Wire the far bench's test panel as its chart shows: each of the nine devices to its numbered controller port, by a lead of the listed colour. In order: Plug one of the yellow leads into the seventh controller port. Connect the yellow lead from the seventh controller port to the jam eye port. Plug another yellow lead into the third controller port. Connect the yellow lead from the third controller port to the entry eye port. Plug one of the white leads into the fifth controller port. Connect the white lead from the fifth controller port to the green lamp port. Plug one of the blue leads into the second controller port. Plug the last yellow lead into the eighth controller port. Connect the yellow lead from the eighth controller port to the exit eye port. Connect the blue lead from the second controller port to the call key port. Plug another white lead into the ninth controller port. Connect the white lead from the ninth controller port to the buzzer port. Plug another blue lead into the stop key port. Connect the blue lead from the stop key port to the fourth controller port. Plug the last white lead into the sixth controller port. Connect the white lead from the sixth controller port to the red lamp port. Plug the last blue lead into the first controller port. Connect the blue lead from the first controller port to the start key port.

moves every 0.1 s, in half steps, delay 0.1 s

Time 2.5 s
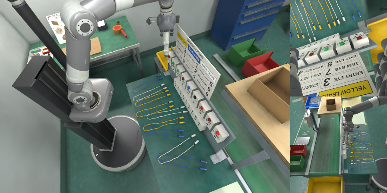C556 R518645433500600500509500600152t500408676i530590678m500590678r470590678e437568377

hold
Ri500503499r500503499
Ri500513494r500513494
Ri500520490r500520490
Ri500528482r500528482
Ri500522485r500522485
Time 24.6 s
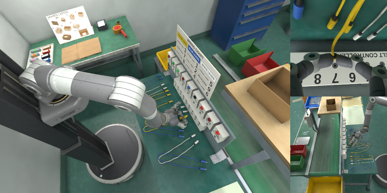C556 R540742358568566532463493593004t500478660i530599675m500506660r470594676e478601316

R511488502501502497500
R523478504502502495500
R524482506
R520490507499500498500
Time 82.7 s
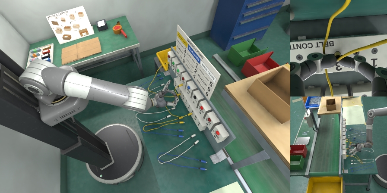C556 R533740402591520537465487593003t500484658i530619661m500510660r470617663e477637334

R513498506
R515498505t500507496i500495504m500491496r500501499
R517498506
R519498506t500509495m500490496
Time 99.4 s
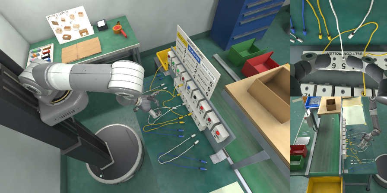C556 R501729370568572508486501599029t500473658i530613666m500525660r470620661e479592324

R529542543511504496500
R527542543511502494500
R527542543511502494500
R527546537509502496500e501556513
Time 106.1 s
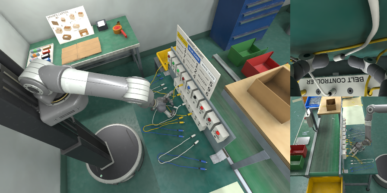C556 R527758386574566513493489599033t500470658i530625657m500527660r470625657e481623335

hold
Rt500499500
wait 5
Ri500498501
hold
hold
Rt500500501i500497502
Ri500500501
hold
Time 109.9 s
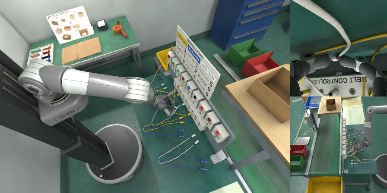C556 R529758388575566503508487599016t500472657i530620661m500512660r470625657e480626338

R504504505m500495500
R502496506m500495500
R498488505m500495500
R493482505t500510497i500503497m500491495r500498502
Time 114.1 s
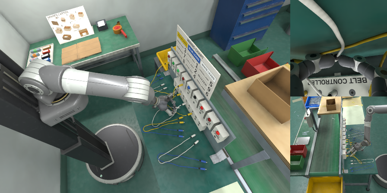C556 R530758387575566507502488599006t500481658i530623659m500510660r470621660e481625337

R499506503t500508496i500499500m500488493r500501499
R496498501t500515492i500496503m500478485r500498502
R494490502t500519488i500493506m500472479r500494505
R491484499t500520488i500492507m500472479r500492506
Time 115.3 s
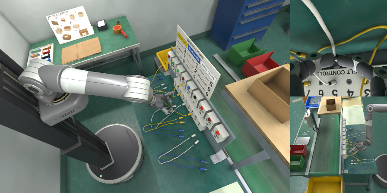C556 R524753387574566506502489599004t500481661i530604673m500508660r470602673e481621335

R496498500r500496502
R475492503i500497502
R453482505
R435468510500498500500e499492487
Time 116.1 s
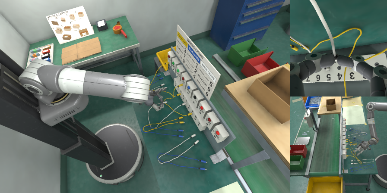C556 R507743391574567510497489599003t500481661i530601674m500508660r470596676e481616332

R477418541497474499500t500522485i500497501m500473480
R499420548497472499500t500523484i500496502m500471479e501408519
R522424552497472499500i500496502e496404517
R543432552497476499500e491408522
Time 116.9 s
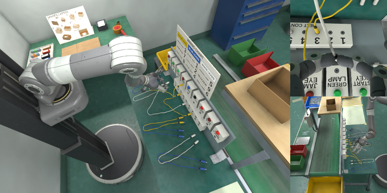C556 R514712411568566532463493593003t500481661i530595676m500507660r470595676e480582340

R537488518t500523484m500471479e497486510
R520494507t500522485i500499500m500473481
R507498502t500519488i500497501m500478486r500497501
Rt500515490i500495502m500482490r500495502
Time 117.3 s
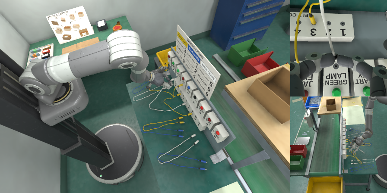C556 R521710415567567532463493593003t500481661i530594676m500507660r470594676e479579343

R498500501t500514491i500497501m500485491r500497501
Ri500501500r500501500
hold
hold
R512486504499500503500
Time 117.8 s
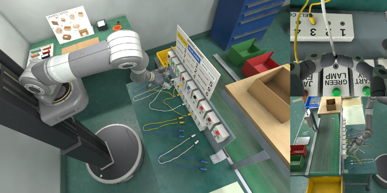C556 R521710415567566532463493593003t500481661i530592677m500507661r470592677e479579343

R524476508i500501499m500484491r500501499
R524480508499500503500t500515491m500483490
R519492506t500514491m500484491
R517496504
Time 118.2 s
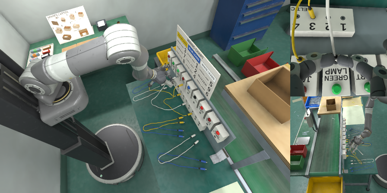C556 R525707416566568532463493593003t500481661i530593677m500507661r470593677e478574345

R511498502i500501500
R510498503
R512500504501500497500t500516490m500481488r500501500e504510494
R512502504505502485500t500517489m500479486e512538481
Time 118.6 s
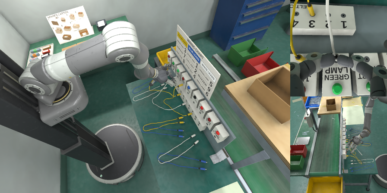C556 R527706416566568531463493593003t500481661i530595676m500508661r470594676e478573346

R512502504510502470500t500519487m500476484
R508502505514504465500t500521486m500474482
R507498508514504463500t500523485m500472480
R508500510514504463500t500523484m500471479e513596482
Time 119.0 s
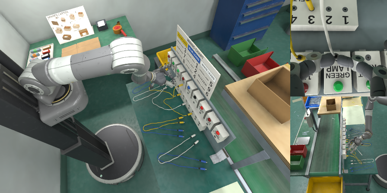C556 R527707416575557533464493593003t500481661i530595676m500507660r470595676e481586341

R508500510514504463500e507604480
R508500505514504463500
R510498503513504465500
R512498504509504478500
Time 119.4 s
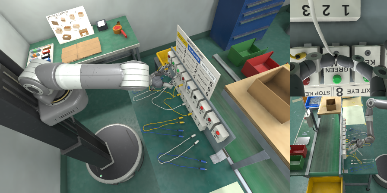C556 R527707417589530535465493593003t500481661i530595676m500507660r470595676e482607337

R515498505
R515498505500500496500
R512500504m500479485
R510500503m500478485
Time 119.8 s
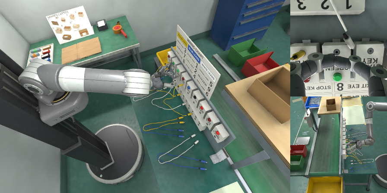C556 R530706418592519535466493594000t500484659i530595676m500501656r470595676e482614337

R508498503
R505498502m500480485r500499500
hold
R502500499
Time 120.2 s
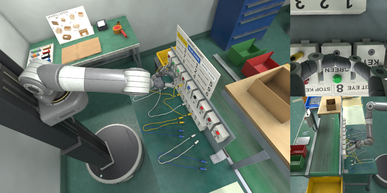C556 R531706418592519535465493594000t500485659i530595676m500501656r470595676e482613338

Rt500518488i500496502m500482487r500496502
Rt500514490i500491504m500487491r500491503
R500500500500500500500t500510492m500492494r500494503
R487500494500498504500t500507493i500499500m500496496r500497501
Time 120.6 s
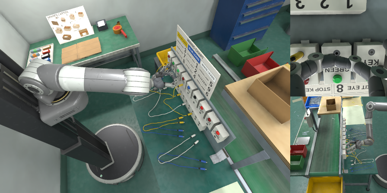C556 R531706418592519536465493593000t500485659i530592678m500502656r470595676e482613338

R467498487497498510500t500497497i500517492m500510501r500510496
R443500479496496517500t500486499i500523488m500524504r500523487
R425504473494494524500t500482501i500531481m500527505r500530481
R421512468492492529500t500485502i500522485
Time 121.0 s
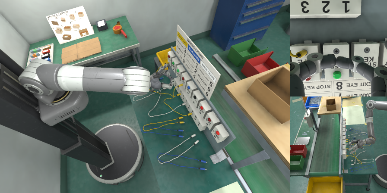C556 R524706416589526538463492593005t500482657i530601674m500510657r470601673e482609335

R422526463491490531500t500492501i500516488m500509501r500514490e496450478
R426536462491490533500t500498500r500507495
R431540460492490535500r500503498
R436548462492490535500t500501500m500499500
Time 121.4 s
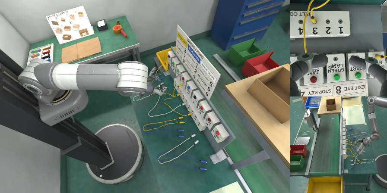C556 R508711409580545541459490591038t500468658i530623659m500529660r470623658e482598331

R442556464490490536500e496468506
R449568468489490534500e499484509
R456580469489490534500t500501500e502500510
R466584477491490531500t500501500m500499500e504512516
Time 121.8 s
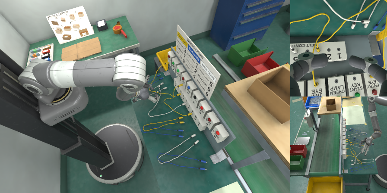C556 R493725400560568542456485588036t500469658i530624657m500529660r470625657e481592332

R476580481494492528500
R484568485495494521500
R488552490496494517500
R493530494
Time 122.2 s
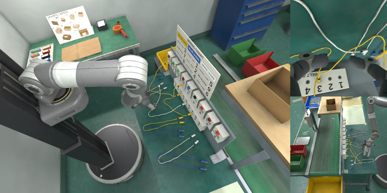C556 R487743395543580542454480586035t500470658i530624657m500528660r470625657e482597335

R497512497498500505500
hold
hold
R507508506
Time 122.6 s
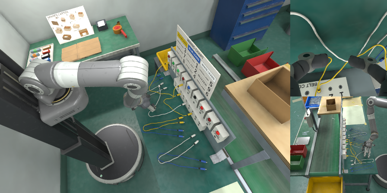C556 R485747395538583541453479586035t500470658i530624657m500528660r470625657e482598336

R511518513
R514524514
R511524513e501524504
R508526510e502528499
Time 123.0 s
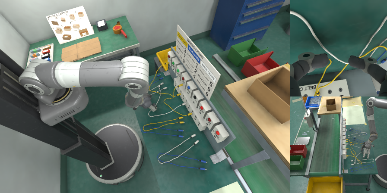C556 R488750397538583541454479586035t500470658i530624657m500528660r470625657e483601338

R506526504
R501526504
R500522500
R493514494
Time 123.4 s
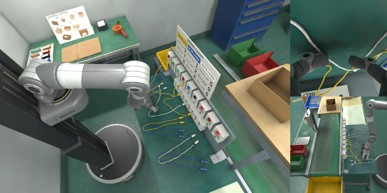C556 R489755398538583541453479586035t500470658i530624657m500528660r470625657e483607339

R489504489
R480504482
R474502476
R468502472
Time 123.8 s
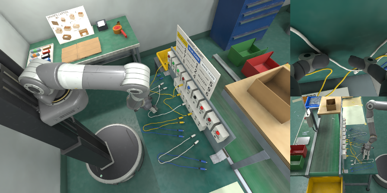C556 R487757396538583541453480586033t500471657i530624657m500528660r470625657e483609338

R465502470
R459502471
R458502473t500498501e494516466
R455502476t500498502
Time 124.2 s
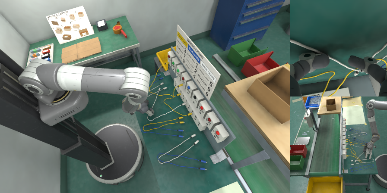C556 R480757390538583541453480586033t500471657i530624657m500528660r470625657e482610333

R454502479t500497502
R454504479
R454504479
R454504481
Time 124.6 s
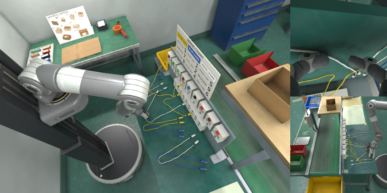C556 R471757386539583541453480586034t500471658i530624657m500528660r470625657e481613328

R460504485
R467504487
R474502488e495512481
R483494494e495504481
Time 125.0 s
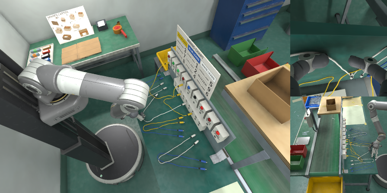C556 R463757383539583541453480586034t500470658i530624657m500528660r470625657e480616325

R495482498502500499500e500486489
R505468496502494495500e502472493
R511458496502490493500t500501499e502460493
R528448506501484487500e502452499
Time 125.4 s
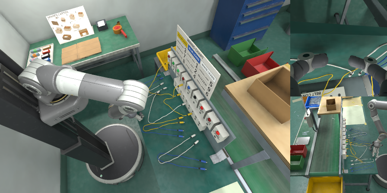C556 R461753381539582542451480585036t500469659i530624657m500528660r470625657e480614323

R539446519503480484500
R542454525503482486500
R534466523502486489500
R518482514502492493500
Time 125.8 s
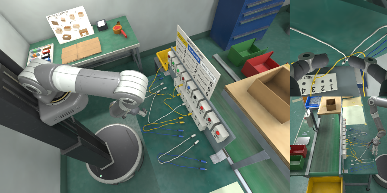C556 R469742385541577548439484577035t500470658i530624657m500528660r470625657e480602325

hold
hold
hold
R507506512501498502500
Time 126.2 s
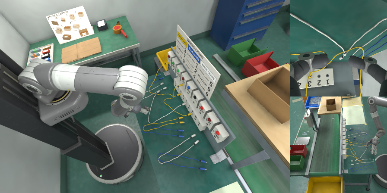C556 R471740387542576550435486575035t500470658i530624657m500528660r470625657e481600326

R514514527500494504500
R518518536500490504500
R522518541500490504500
R523522545500490506500
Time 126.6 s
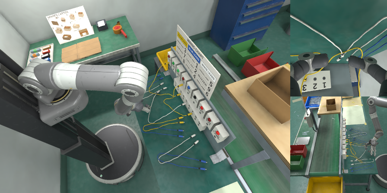C556 R473742390539576552433485573035t500470658i530624657m500528660r470625657e482600331

R525524548500488506500
R525524548498486507500e503504531
R523522545498488507500e502508527
R519524533500492504500e502512523
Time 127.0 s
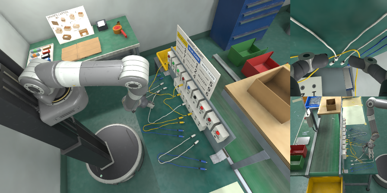C556 R479748402529578555427481566035t500470658i530624657m500528660r470625657e483601339

R513528523500494504500e502522516
R507530512e500524506
R501528504e500528504
R499522498e500522504
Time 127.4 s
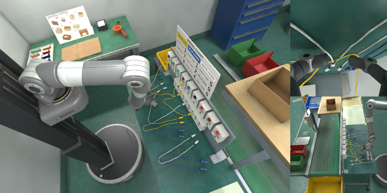C556 R482754408524579556425479562035t500470658i530624657m500528660r470625657e483606343

R499514498
R497508493
R492504484
R488504473
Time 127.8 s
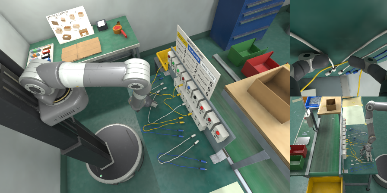C556 R482757407525579556424480562034t500471657i530624657m500528660r470625657e483609343

R484504463
R484504457
R482502453t500498502
R480502452
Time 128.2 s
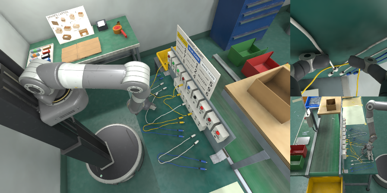C556 R479757401525579556424480562033t500472657i530624657m500528660r470625657e483609339

R479504455t500497502
R477504457
R480504458
R482504464t500496502e493508464
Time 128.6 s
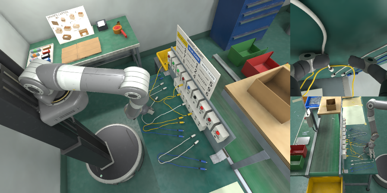C556 R476757393525579556424480562033t500472657i530624657m500528660r470625657e482609332

R486502473
R492492484
R497482493502500499500t500496502
R502468499504494494500t500498501
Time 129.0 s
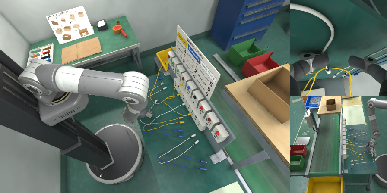C556 R472757386524579556424480562035t500470658i530624657m500528660r470625657e481608327

R505460502508486488500t500501499
R524464512511480483500t500502499
R543474524514478480500
R547484529513480482500
